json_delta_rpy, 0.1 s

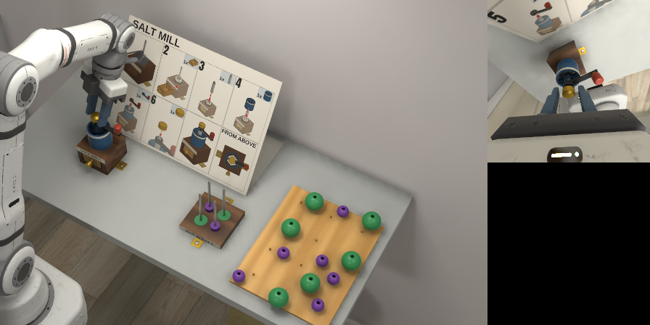R 463 91 154, -33 10 -94, -28 -96 0, 37. Base. Camera -368 -847 1563, 51 33 -79, 56 -83 2

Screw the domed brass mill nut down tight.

{"arm": {"position": {"x": -0.4, "y": 0.1, "z": 1.6}, "rotation": {"roll": -0.2, "pitch": -1.6, "yaw": 1.0}}}
